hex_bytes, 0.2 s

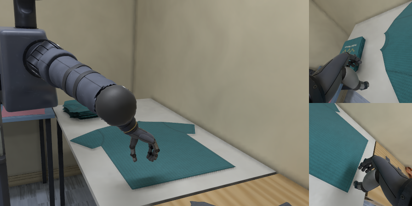R -22 490 987, 0 100 0, 90 0 43, 41, tips 15 19 124, 21 75 126, 4 75 125, -12 76 122, -28 78 109. L -362 432 1548, 0 100 0, -33 0 -94, 66, tips 15 -8 125, 21 -88 126, 4 -89 125, -12 -89 121, -28 -91 108. Base. Camera 603, 1 27 96, 100 -5 0

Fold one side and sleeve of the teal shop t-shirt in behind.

7ED7D187E80080080091C80080080080080080080080080080080080080080080084189F9057FF7FD9275987FF7DE8047FF8187F980080F80080181D800800820805800800800
